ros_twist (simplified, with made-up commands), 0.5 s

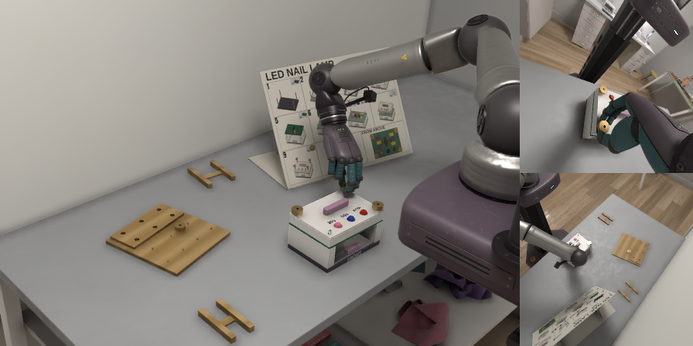R 470 -124 110, 0 0 -100, -91 41 0, 18, tips 15 30 124, 24 63 125, 6 63 124, -10 41 57, -22 41 51. Base. Camera -357 961 891, 62 -61 -49, -69 -73 3

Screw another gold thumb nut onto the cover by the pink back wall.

twist: {linear: {x: 0.001, y: 0.000, z: 0.000}, angular: {x: 0.00, y: -0.01, z: -0.09}}
gripper: {position: 0.003}
thumb: {thumb_x: 0.002, thumb_y: 0.000, thumb_z: 0.000}
index: {index_x: 0.000, index_y: 0.000, index_z: 0.000}
middle: {middle_x: 0.000, middle_y: 0.000, middle_z: 0.000}
ring: {ring_x: -0.001, ring_y: 0.002, ring_z: -0.001}
little: {little_x: 0.000, little_y: 0.000, little_z: 0.000}
cmd_vel: {linear: {x: 0.000, y: 0.000}, angular: {z: 0.000}}
